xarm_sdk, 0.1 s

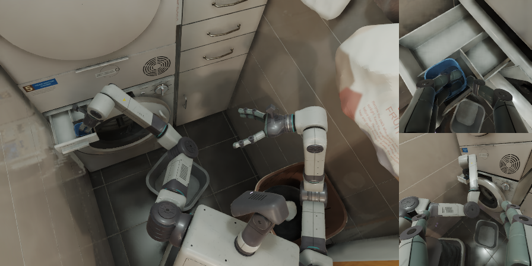R 508 141 1113, -23 83 -50, 96 12 -23, 126, tips 0 -75 146, 12 74 147, -12 74 147. L 410 750 821, -4 47 -88, 100 10 0, 6, tips 0 9 143, 12 -15 146, -12 -13 146. Camera 25 193 1998, 42 7 -91, 37 -92 10
right.set_servo_cartesian([508.1, 140.6, 1113.3, -155.2, -56.4, 76.3])
right.set_gripper_position(850)
right.move_thumb(0.0, -74.9, 145.6)
right.move_index(11.5, 73.7, 146.7)
right.move_middle(-11.5, 73.7, 146.7)
left.set_servo_cartesian([410.1, 750.1, 820.8, 179.7, -28.0, 95.7])
left.set_gripper_position(40)
left.move_thumb(0.0, 8.8, 143.1)
left.move_index(11.5, -15.1, 145.7)
left.move_middle(-11.5, -13.4, 146.1)

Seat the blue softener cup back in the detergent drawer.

right.set_servo_cartesian([508.3, 140.2, 1113.6, -155.2, -56.4, 76.2])
right.move_index(11.5, 73.6, 146.8)
right.move_middle(-11.5, 73.6, 146.8)
left.set_servo_cartesian([413.2, 748.4, 823.7, 180.0, -27.9, 95.3])
left.set_gripper_position(88)
left.move_thumb(0.0, 16.4, 145.8)
left.move_index(11.5, -14.1, 146.7)
left.move_middle(-11.5, -12.2, 145.8)
